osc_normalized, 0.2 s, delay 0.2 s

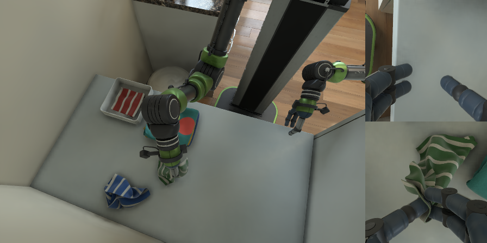R 638 -206 193, 12 8 -99, -81 -57 -14, 0, tips 0 -5 142, 12 7 145, -12 6 144. L 283 148 52, 42 6 -91, 90 14 42, 34, tips 0 26 145, 12 -25 147, -12 -25 147. Base. Camera 709 -109 831, -32 -20 -93, -43 90 -5

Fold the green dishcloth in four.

[0.003, -0.006, 0.001, 0.000, 0.000, 0.000, 1.00, 0.000, 0.000, 0.000, 0.000, 0.000, 0.000, 0.000, 0.000, 0.000, 0.000, 0.000, 0.000, 0.000, 0.000, 0.000, 0.47, 0.000, 0.000, 0.000, 0.000, 0.000, 0.000, 0.000, 0.000, 0.000, 0.000, 0.000, 0.000]
